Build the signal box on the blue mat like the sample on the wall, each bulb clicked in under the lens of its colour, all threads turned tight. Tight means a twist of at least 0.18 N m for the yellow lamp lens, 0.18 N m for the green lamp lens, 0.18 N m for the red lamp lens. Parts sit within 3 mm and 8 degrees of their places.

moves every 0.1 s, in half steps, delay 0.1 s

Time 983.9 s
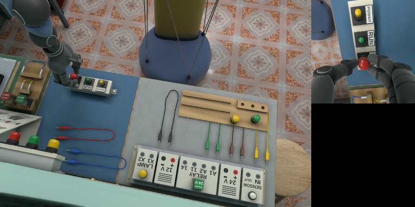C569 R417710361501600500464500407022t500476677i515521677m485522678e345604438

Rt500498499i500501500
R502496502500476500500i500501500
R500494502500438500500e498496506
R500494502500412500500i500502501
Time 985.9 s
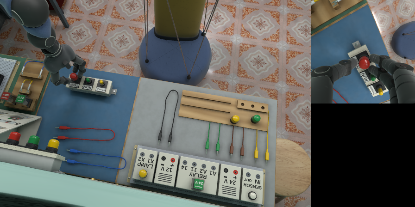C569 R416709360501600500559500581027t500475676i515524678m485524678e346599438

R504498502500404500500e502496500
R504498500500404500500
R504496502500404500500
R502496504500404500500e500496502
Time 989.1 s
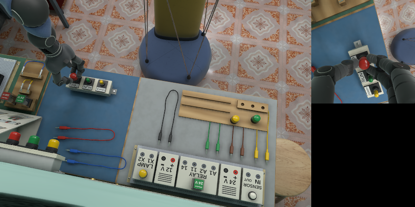C569 R416710360501600500564500577015t500480676i515517678m485518678e346600439

R502496504500596500500e496510502
R502496504500596500500
R502496502500596500500e498506502
R502496502500594500500
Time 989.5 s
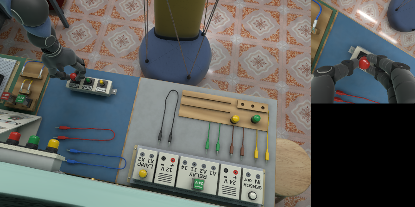C569 R416710360501600500600499508015t500480676i515517678m485518678e346601439

R502496502500596500500
R502496502500596500500e496510502
R504496502500594500500
R504496502500594500500e498504502
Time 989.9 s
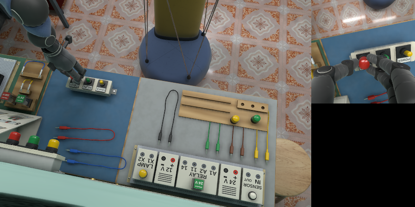C569 R416710361501600500586499449015t500480676i515518678m485518678e345602439

R502496502500596500500
R504496502500596500500
R504496502500594500500e500504500
R504496500500594500500
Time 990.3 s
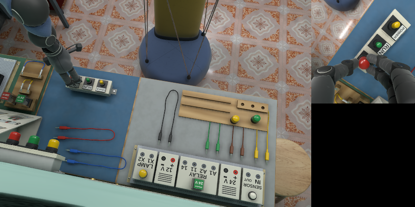C569 R416710361501600500524500403015t500480676i515517678m485518678e345603439

R504496500500594502500
R502496502500584500500t500508497i500495498m500495498e498506502
R502494500498550500500t500502500i500499500m500499500
R502494502498518500500t500499500i500501500m500501500e500492506
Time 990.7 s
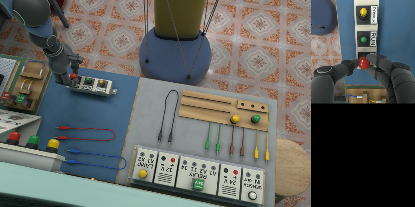C569 R417710361501600500467500406015t500479676i515517678m485517678e345604438

Rt500498500i500503500m500503500
R502496502500500500500t500497500i500504500m500504500
hold
hold
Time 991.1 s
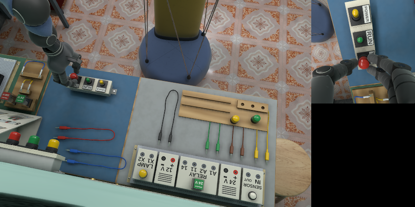C569 R417710361501600500459500409022t500476677i515521678m485521678e345602439

R502496502500460500500i500502500m500502500
R500496502500422500500i500502500m500502500e500500502
R500498502500406500500
R500496502500404500500e502494502
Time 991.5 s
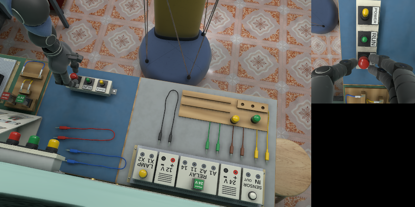C569 R416709361501600500486500401025t500475677i515523678m485523678e345602439

R500496502500404502500i500501500
R502496500500402502500
R502498502500404500500e498504502
R500498500500404500500t500499500
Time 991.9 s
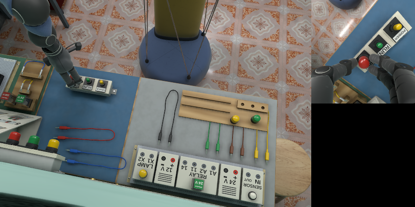C569 R416709361500600500554500416026t500475677i515524678m485524678e346601438

R500498500500404500500e500498502
R502498500500402500500
R502496500500404500500e500492504
R502496502500404500500
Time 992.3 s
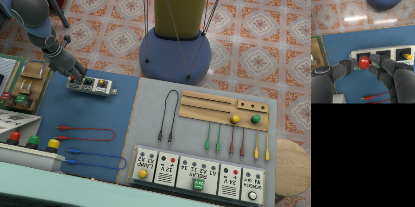C569 R416710360501600500598499481027t500474677i515524678m485524678e346599439

R502496500500404500500
R502498500500404500500e500498500
R502496500500404500500
R504496500498404500500e504494500
